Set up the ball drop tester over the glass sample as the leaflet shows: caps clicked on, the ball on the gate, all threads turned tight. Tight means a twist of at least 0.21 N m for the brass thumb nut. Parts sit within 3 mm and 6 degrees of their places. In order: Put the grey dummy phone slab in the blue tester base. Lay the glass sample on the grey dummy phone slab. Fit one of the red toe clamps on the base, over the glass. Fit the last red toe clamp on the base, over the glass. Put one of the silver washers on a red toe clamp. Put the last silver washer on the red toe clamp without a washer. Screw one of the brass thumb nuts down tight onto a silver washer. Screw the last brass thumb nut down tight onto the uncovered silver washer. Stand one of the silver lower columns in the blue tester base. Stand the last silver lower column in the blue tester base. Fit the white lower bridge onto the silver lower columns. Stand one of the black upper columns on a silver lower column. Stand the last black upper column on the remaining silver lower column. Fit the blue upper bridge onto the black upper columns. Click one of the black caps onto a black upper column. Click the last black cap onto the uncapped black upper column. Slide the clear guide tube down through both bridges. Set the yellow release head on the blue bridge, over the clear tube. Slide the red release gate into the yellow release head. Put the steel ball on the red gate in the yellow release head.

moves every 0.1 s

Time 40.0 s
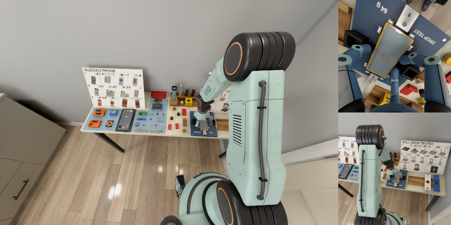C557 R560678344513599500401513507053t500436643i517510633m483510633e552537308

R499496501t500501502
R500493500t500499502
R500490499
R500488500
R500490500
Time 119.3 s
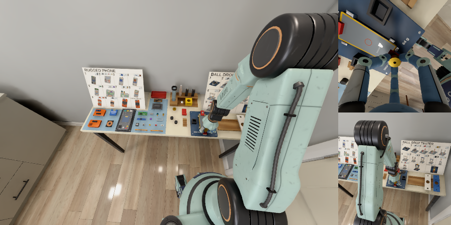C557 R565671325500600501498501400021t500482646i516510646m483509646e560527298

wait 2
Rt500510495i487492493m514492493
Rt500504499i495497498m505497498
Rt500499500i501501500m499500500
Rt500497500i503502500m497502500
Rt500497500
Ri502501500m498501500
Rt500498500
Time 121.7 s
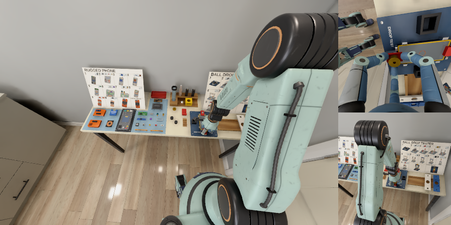C557 R565671325500600501566499575032t500476646i521512646m479512646e560526298

R500500500500445500500
R500499500500445500500
R500499500500445500500
R500500500499445500500
R500500500499445500500
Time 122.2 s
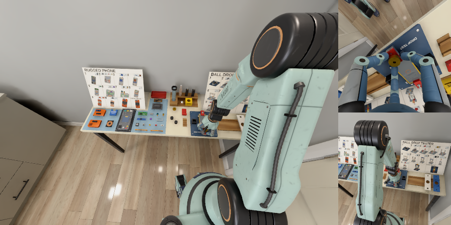C557 R565671325500600501458499591032t500476646i521512646m479512646e560526298

R500500500500445500500
R500500500500444500500
R500500500500445499500
R500500500500444500500
R500500500500444500500
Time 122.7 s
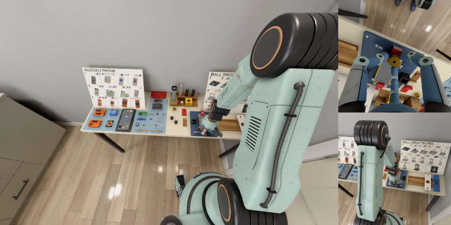C557 R565671325500600501402500519032t500476646i521512646m479512646e560526297

R500500500500445500500
R500500500500446500500
R500500500500445500500
R500500500500444500500
R500499500500449500500
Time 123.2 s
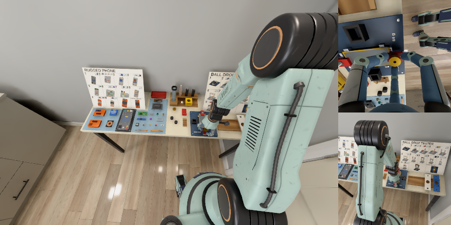C557 R565671325500600501443500418032t500476646i521512646m479512646e560526298

R500499500501468500500
R500500500501489500500
hold
hold
Rt500505500i497498500m503498500
hold
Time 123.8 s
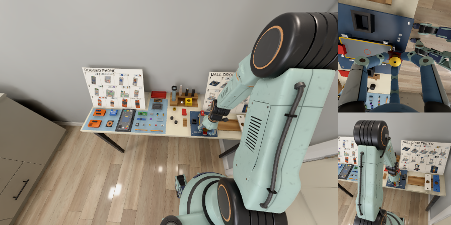C557 R565671325500600501459501409032t500476646i521512646m479512646e560526297

Rt500505500i497498500m504498500
Rt500505500i496498500m504498500
Rt500499500i501500500
Rt500504498i496498498m504498498
Rt500510495i488493494m511494494
Rt500512495i486492493m513493493
R500500499500504500500m512493494
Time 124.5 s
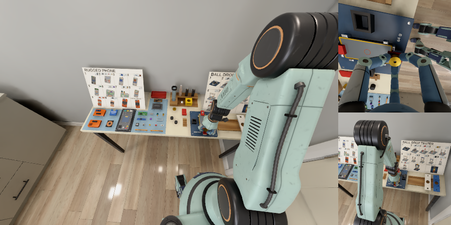C557 R565671325500600501459501409022t500482646i517510646m484509646e560526297

R500500499500523500500
R500500500500544500500m512492493
R500500500499553500500t500512494i485492492m514491492
R500500499500556500500t500514493i483491491m516490491
R500500499500555500500t500515493
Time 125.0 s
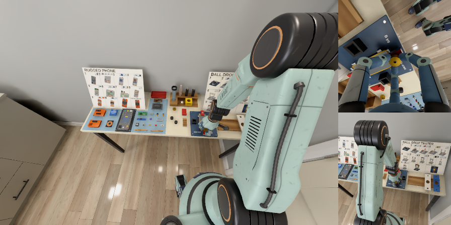C557 R565671325501600501407501463021t500482646i517509646m484509646e560526297

R500500500500555501500i483491491m517490490
R500500500500556501500
R499500500500555500500
R499500500500555500500
R499500500500555500500
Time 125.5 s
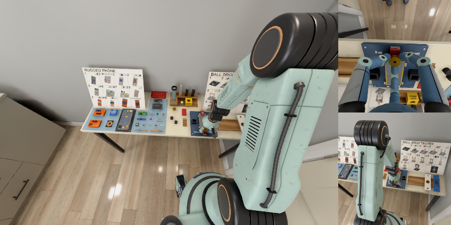C557 R565671325500600501421500562021t500482646i517509646m484509646e560526297

R499500500500556500500
R499500500500555501500
R499500500500556501500
R500500501500555500500
R499500501500555500500
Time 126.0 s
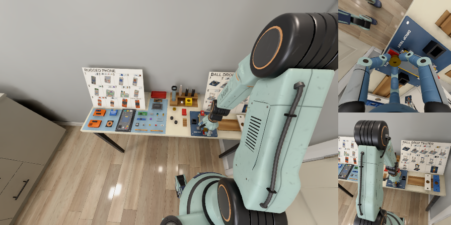C557 R565671325500600501504499600021t500482646i517509646m484509646e560526298

R499500501500556500500
R500500501501555500500
R500500501501555500500
R500500501500555500500m516489490
R500500501500556500500
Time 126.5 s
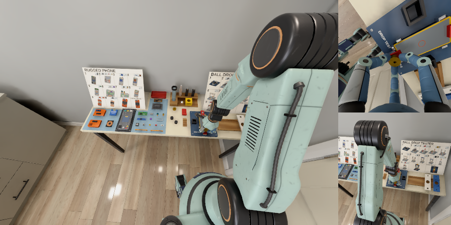C557 R565671325500600501593499537021t500482646i517509646m484509646e560526298

R500500501500555500500
R500500501501555500500
R500500500501556500500
R500500500500556500500
R501500500500556500500
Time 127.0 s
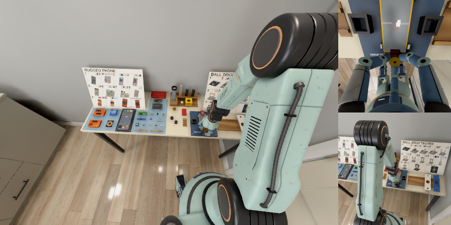C557 R565671325500600501584501446021t500482646i517510646m484509646e560526298

R501500500500555500500
R500500500500555500500
R500500500500551500500
R500500500500533500500
hold
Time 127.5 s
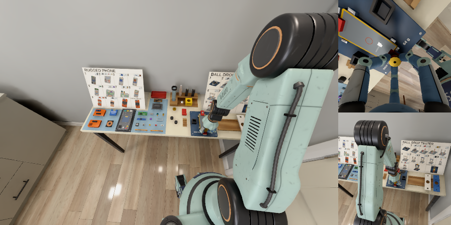C557 R565671325500600501502501400021t500482646i517510646m484509646e560526298

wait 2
Rt500507497i491495496m509495496
Rt500501500i499500500m501500500
Rt500498500i502501500m498501500
Rt500496500i503502500m497501500
hold
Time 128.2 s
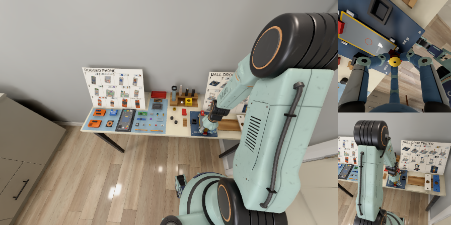C557 R565671325500600501498501400027t500478646i519511646m481510646e560526298

hold
Rt500498500m499501500
Rm499501500
R500500500500488500500
R500500500500466500500m499501500
R500500500500450500500i501500500
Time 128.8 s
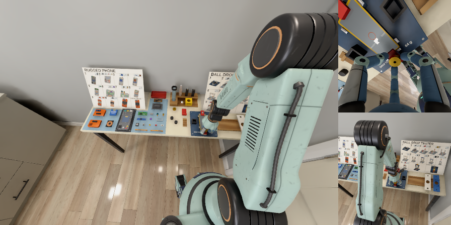C557 R565671325500600501522501402031t500476647i520512646m480511646e560526298

R500500500500445500500
R500500500500444500500
R500500500500445500500
R501500500500445500500
R501500500500445500500
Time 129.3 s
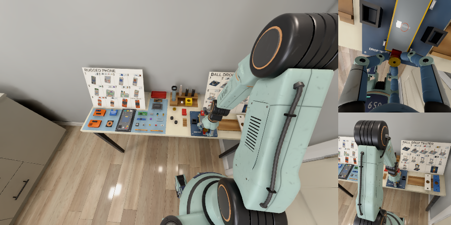C557 R566671325500600501598500480032t500476647i521512646m479512646e560526298

R500500500500445500500
R499500500500444500500
R500500500500444500500
R500500500500445500500
R500500500500445500500
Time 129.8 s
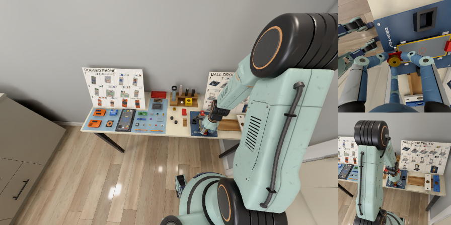C557 R565671325500600501566499575032t500476647i521512646m479512646e560526298

R500500500500445500500
R500500500500445500500
R500500500500445499500
R500500500500444499500
R500500500500444500500
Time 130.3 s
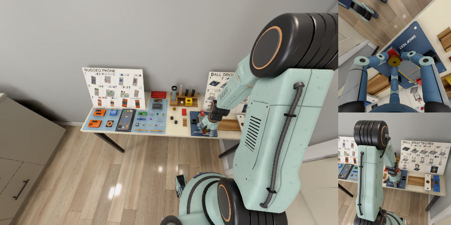C557 R565671325500600501467499594032t500476647i521512646m479512646e560526298

R500500500500445500500
R500500500500446500500
R500500500500444500500
R500500500500445499500
R500500500500445499500
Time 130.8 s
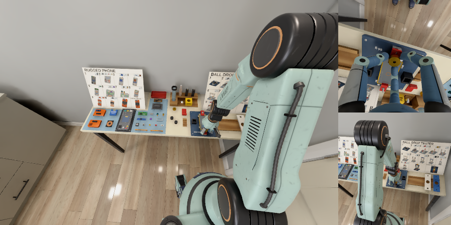C557 R565671325500600501402500519032t500476647i521512646m479512646e560526298

R500500500500445500500
R500500500500445500500
R500500500500445500500
R500500500500444499500
R500500500500445499500
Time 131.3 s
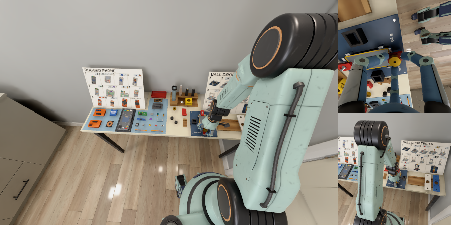C557 R565671325500600501435501424032t500476647i521512646m479512646e560526298

R500500500500457500500
R500500500500479500500
hold
hold
Rt500505500i496498500m503498500
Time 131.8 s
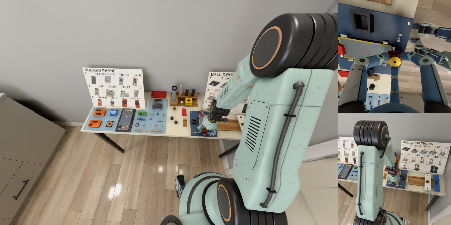C557 R565671325500600501459501409032t500476646i521512646m479512646e560526298

hold
Rt500505500m503498500
Rt500499500i496498500m503498500
Ri501500500m504498500
Rt500502499i499499499m501500500
Rt500509497i492495496m507496496
Rt500513495i486492493m513493493
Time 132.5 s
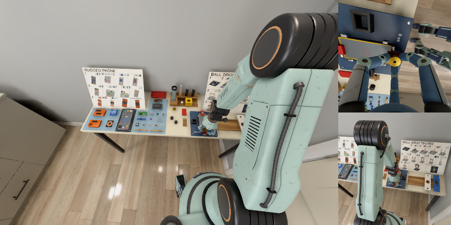C557 R565671325500600501459501409023t500481646i518510646m483509646e560526298

R501500500500504500500
R500500500500523500500
R500500500500544500500
R500500500500553500500t500512495i485492493m513491493
R500500500500555501500t500513494i483492491m515490491
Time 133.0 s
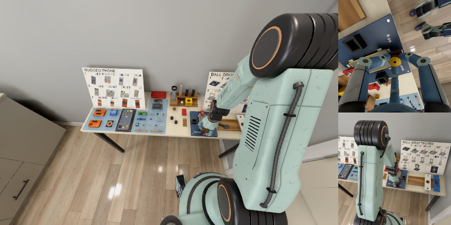C557 R565671325501600501417501444022t500481646i518509646m484510646e560527298

R500500499500555501500t500515493i481491490m516489490
R500500499500555500500
R500500500500555500500
R500500500500556500500
R500500500500556500500
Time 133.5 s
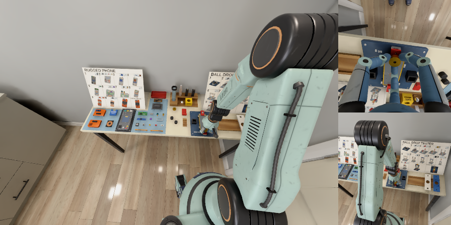C557 R566671325501600501415500553021t500482646i517510646m484509646e560527298

R499500500500555500500
R499500500500555501500
R500500500500555501500
R500500500500556500500
R499500500500556500500
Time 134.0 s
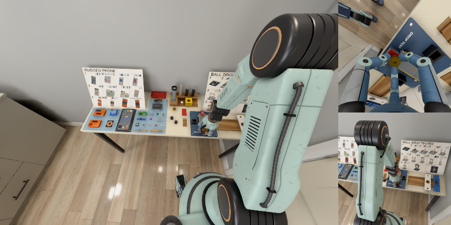C557 R566671325500600501494499600021t500482646i517510646m484509646e560527298

R500500500500555500500
R500500501500555500500
R500500501501555500500
R500500500501556500500
R500500501500556500500
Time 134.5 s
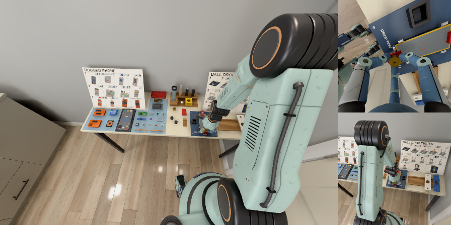C557 R565671325500600501589499546021t500482646i517510646m484509646e560527298

R500500501500556500500
R500500500501555500500
R500500500501555500500
R500500501500555500500
R500500501500555500500
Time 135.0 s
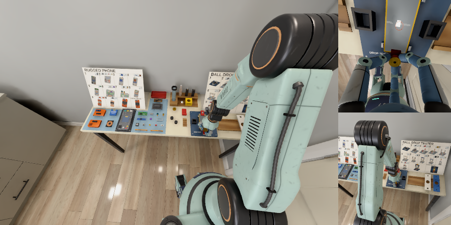C557 R565671325500600501590500455021t500482646i516510646m484509646e560527298

R500500500500556500500
R500500500500555500500
R500500500500555500500
R500500500500551500500
R500500500500532500500
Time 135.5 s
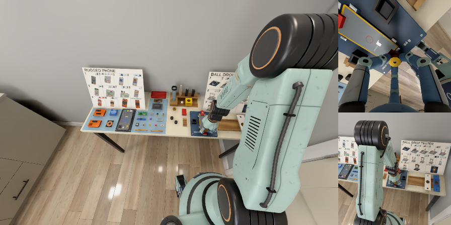C557 R565672325500600501502501400021t500482646i517510646m484509646e560527298

hold
Rt500513494i484493492m514492493
R500500500500500500500t500510495i487495494m511494494
hold
Rt500508497i490496496m509495496
Rt500503499i497498499m503498499
Rt500499500i501500500m499500500
Rt500497500i502501500m498501500
Rt500497500i502502500m497501500
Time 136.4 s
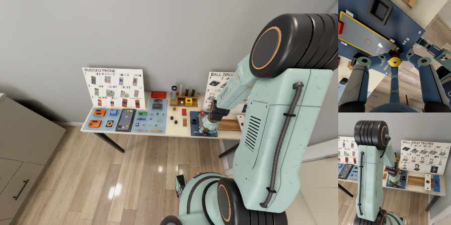C557 R565672325500600501498501400027t500479646i519511646m481511646e560527298

hold
Rt500498500i501500500
Rt500498500i501500500m499501500
R500500500500496500500i501500500
R500500500500476500500
R500500500500454500500i501500500
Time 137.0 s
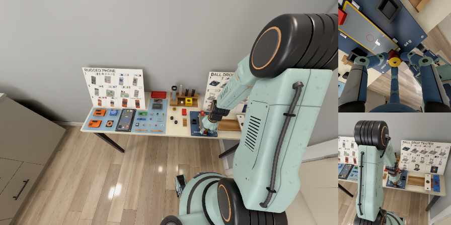C557 R565672325500600501523501403031t500476647i520512646m480512646e560527298

R500500500500444500500m499500500
R500500500500443500500
R500500500500443500500
R500500500500443500500
R500500500500442500500
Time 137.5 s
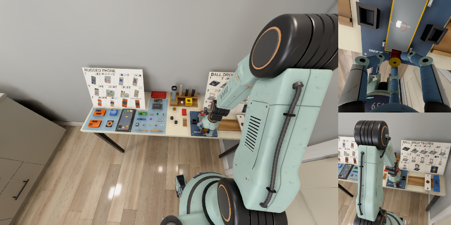C557 R565672325500600501597500475032t500476647i521512646m479512646e560527298

R500500500500443500500
R500500500500443500500
R500500500500443500500
R500500500500442500500
R500500500500443500500
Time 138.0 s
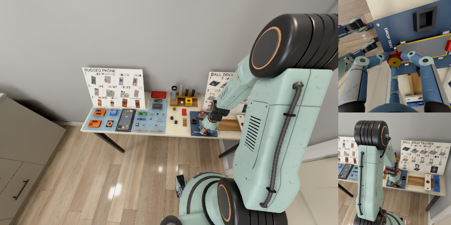C557 R565672325500600501567499575032t500476647i521512646m479512646e560527298

R500500500500443500500
R500500500500442500500
R501500500500443500500
R501500500500443499500
R500500500500442499500
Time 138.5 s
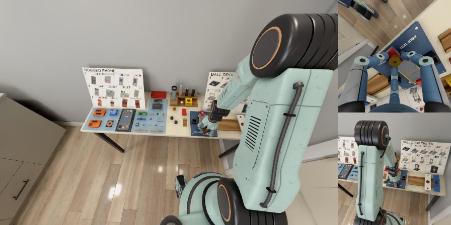C557 R566672325500600501475499597032t500476647i521512646m479512646e560527298

R499500500500442500500
R500500500500443500500
R500500500500446500500
R500500500500467500500
R500500500500489500500
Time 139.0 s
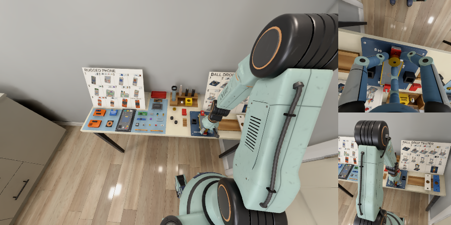C557 R565672325500600501407499536032t500476647i521512646m479512646e560527298

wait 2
Rt500505500i496498500m504498500
hold
Rt500505500i496498500
Rt500499500i496498500m504498500
Rt500505498i495497498m505497498
Rt500514493i484491491m516491491
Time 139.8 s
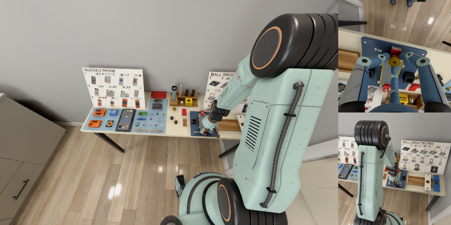C557 R565671325500600501407499536024t500480647i517510647m483510646e560527298

Rt500523489i475485483m525486484
Rt500524487i473484481m527485481
R500499500500504500500m526484482
R500499500500524500500
R500499501500545500500
R500499500500555500500t500522488
